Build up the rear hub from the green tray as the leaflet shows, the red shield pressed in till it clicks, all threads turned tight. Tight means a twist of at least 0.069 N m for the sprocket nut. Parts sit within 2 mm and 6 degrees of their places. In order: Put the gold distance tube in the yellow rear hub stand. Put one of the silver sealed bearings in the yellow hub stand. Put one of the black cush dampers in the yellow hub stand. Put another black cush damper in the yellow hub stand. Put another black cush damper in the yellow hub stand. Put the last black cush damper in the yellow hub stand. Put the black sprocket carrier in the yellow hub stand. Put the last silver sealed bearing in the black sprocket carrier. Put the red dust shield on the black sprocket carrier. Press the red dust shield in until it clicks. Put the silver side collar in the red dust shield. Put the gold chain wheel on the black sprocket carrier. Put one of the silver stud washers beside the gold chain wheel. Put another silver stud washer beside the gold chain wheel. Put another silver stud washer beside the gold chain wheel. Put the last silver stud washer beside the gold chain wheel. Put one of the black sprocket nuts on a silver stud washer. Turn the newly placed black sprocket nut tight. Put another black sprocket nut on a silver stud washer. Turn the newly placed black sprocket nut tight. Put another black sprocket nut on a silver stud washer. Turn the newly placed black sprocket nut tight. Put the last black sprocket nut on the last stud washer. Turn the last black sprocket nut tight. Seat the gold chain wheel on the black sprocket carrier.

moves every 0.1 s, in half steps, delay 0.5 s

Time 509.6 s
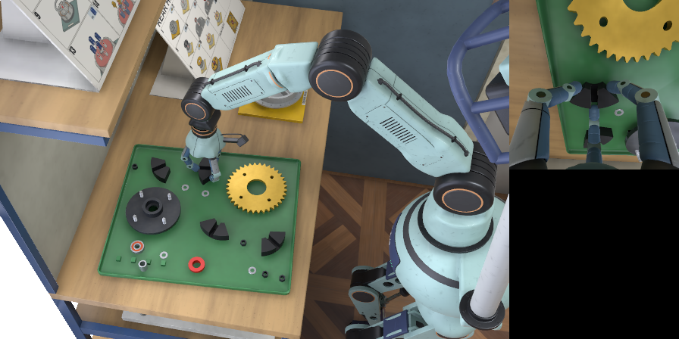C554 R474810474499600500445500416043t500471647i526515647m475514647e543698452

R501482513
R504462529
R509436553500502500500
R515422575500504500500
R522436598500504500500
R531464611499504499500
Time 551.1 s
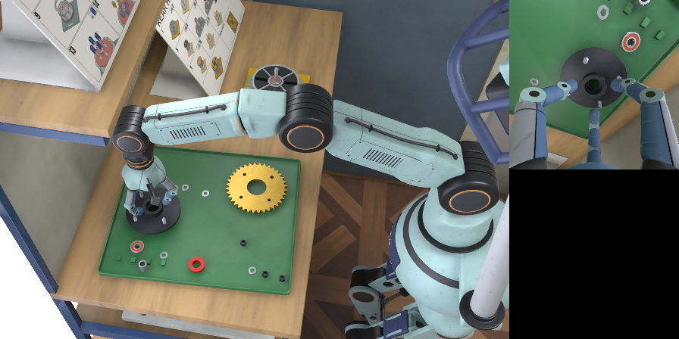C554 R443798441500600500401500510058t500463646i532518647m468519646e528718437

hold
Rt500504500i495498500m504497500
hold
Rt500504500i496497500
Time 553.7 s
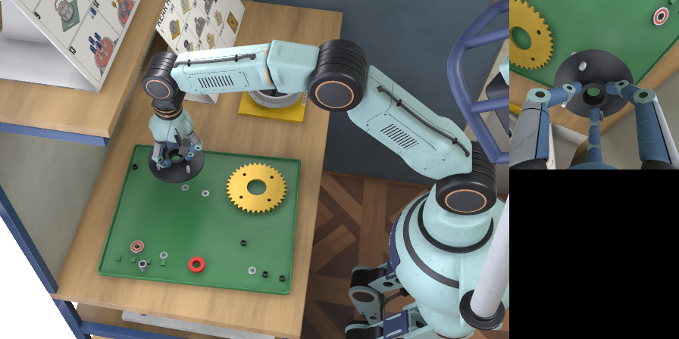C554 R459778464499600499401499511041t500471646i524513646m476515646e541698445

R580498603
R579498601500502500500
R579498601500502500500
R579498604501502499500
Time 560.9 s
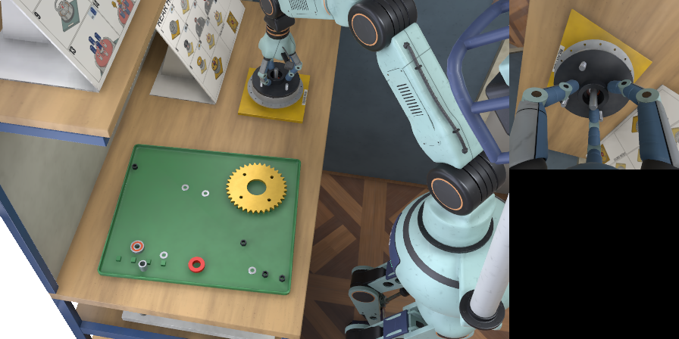C554 R517794543500600501402500519050t500465646i527516646m471517646e565693480

R499484499
R496468496t500504500i496498500m504498500
R484468485
R471480470500502500500t500504500m504498500
R449490449500504500500t500501500i499499500m501499500
R431498428500506500500t500506498i492495497m508495497
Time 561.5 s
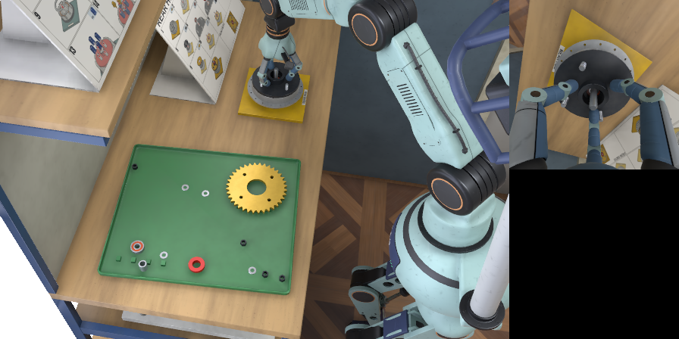C554 R517794543500600501402500519055t500464646i531518646m469518646e565693480

R418500410500506500500t500502500i498499500m501499500
R414500405500506500500t500506499i493496498m508496498
R413500401499510501500t500498501i502501501m498501501
R416500398499512501500t500499501i502501501m498501501
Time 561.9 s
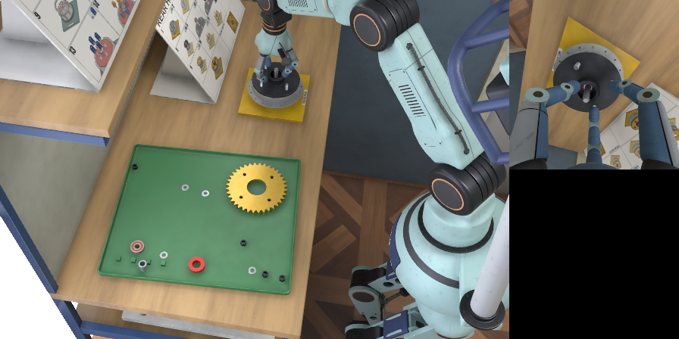C554 R513789539500600501402500520047t500468646i528516646m473516646e565691477

R419500396499512501500
R419500393499514501500
R420502392500516500500
R422500393500516500500
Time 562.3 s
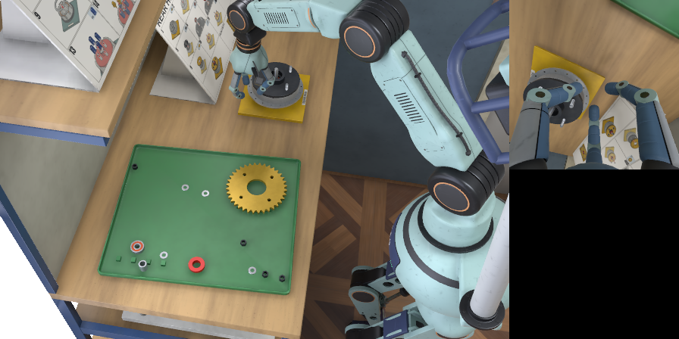C554 R496788520501600502403500524039t500472646i524514645m476513645e558691469

R426500392499516501500
R429500389499516501500
R430500388499514501500
R431500385499514501500
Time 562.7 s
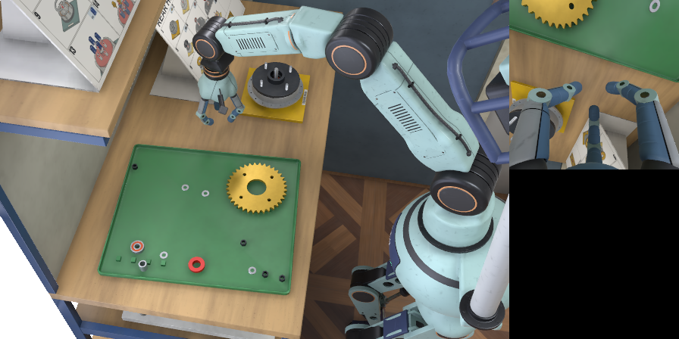C554 R479788497500600501406500534042t500471647i525514646m475514646e550693459

R433500385499512501500
R436502383500510503500
R438502381500510503500
R441500382499508501500
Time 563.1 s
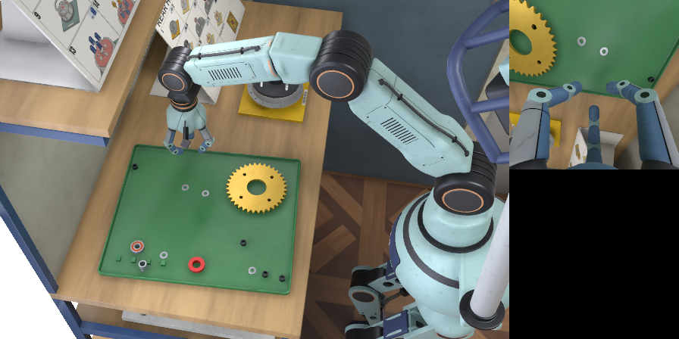C554 R462788472501600501411500545042t500471647i525514646m475514646e542698450

R450500398499506501500
R460502415499504501500
R473512439499502501500
R485526462500502500500
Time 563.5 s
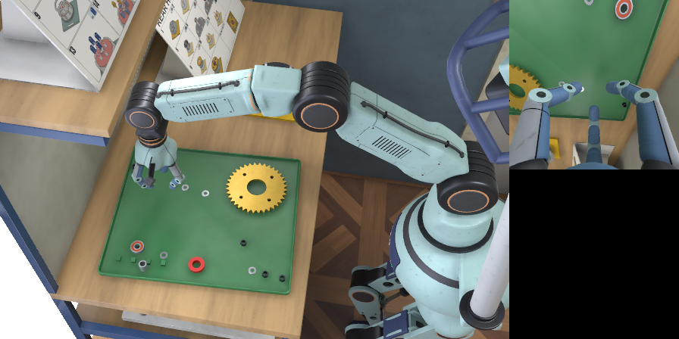C554 R448788446500600501416500554042t500471647i525514646m475514646e533708439

R492542485
R495556497
R496548501
R499532501
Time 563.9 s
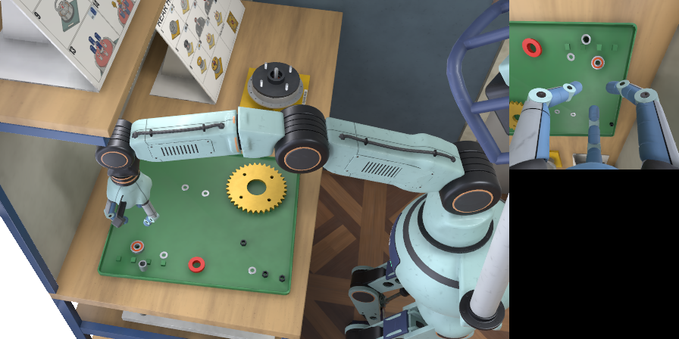C554 R438788422500600500418500558042t500471647i525514646m475514646e525726428

R501516501
hold
R500500500
hold
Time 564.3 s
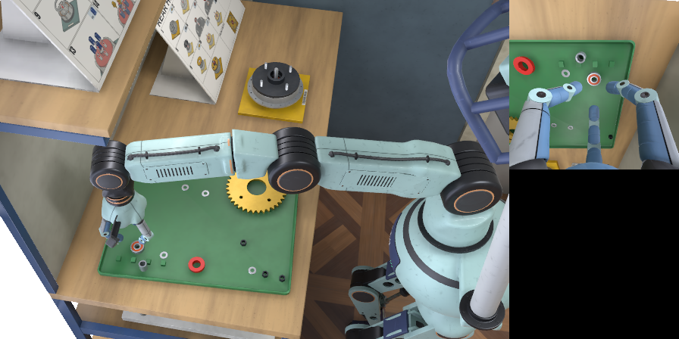C554 R436797417500600501419500559042t500471647i525514646m475514646e522736425

hold
hold
hold
R500504500
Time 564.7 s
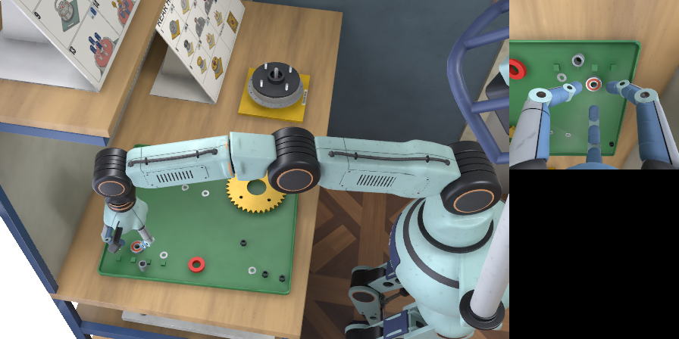C554 R436801418500600500419500559042t500471647i525514646m475514646e522735425

R501512501
R501522501499500501500
R501528501
R501532501
R499532501
R499524501
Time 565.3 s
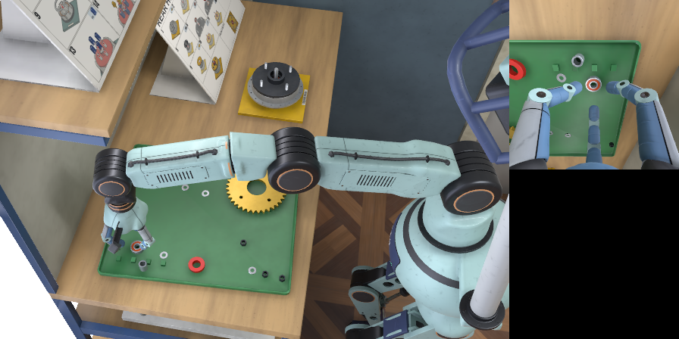C554 R436802417500600500419500559042t500471647i525514646m475514646e522735425

R500514500
R500506500
hold
hold
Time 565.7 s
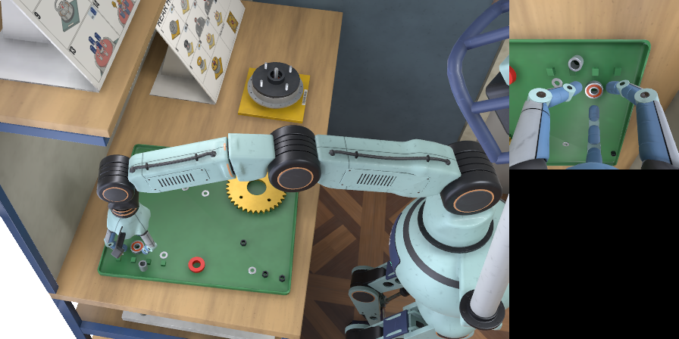C554 R436809418499600500419500559042t500471647i525514646m475514646e522735425

Rt500505500i496498500m504498500
hold
Rt500505500
Rt500505500i496498500m504498500
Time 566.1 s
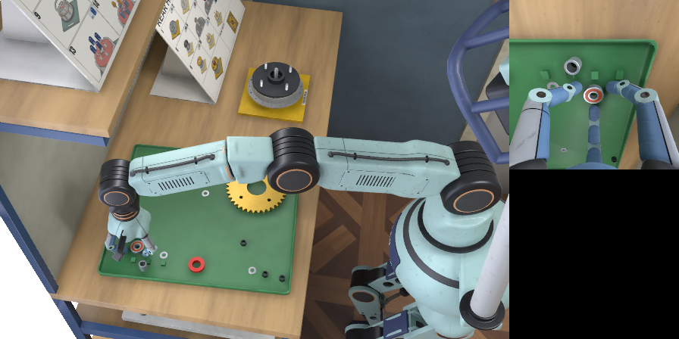C554 R436811418499600500419500559042t500471647i525514646m475514646e522736425

Rt500505500i496498500m504498500
Rt500505500m504498500
Rt500501500i496498500m500499500
Rt500502499i498499499m502498499
Rt500505497i494496497m507496497
